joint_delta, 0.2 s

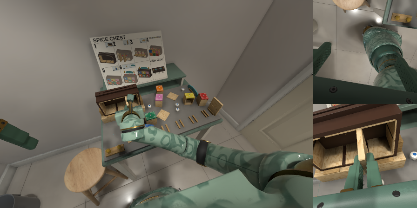R joints 35 3 -58 111 6 -102 -96, 513 22 947, 89 8 -45, 9 -100 0, 8. L joints 146 70 -109 136 161 -119 107, 307 275 1125, 0 0 -100, 0 -100 0, 110. Torso joints 312. Base. Head -16 48. Camera 152 -21 1346, 64 -18 -74, -27 -96 0

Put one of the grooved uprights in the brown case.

R522487521471530504485492 B500500500 E501500
